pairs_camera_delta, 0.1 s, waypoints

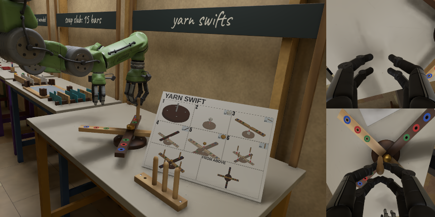R -121 -29 1113, -7 96 27, -74 13 -66, 9, tips 18 -13 146, 18 12 146, -18 4 146, -18 -5 145. L -340 -39 1319, -7 96 27, 39 27 -88, 34, tips 18 25 147, 18 -25 146, -18 -25 147, -18 25 146. Base. Camera 470, 7 -96 -27

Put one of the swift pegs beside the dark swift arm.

R: position x=-13 y=-15 z=+75 rotation rx=+0.9 ry=-9.0 rz=-2.7 grip=-9 thumb thumb_x=+0 thumb_y=+29 thumb_z=-17 index index_x=+0 index_y=-42 index_z=-30 middle middle_x=+0 middle_y=-39 middle_z=-30 ring ring_x=+0 ring_y=+37 ring_z=-29 | L: position x=-4 y=-2 z=+5 rotation rx=+0.4 ry=-0.7 rz=+0.1 grip=-1 thumb thumb_x=+0 thumb_y=+1 thumb_z=+0 index index_x=+0 index_y=-1 index_z=+0 middle middle_x=+0 middle_y=+0 middle_z=+0 ring ring_x=+0 ring_y=+1 ring_z=+0 | base forward=+0 left=+0 turn_left=+0.0
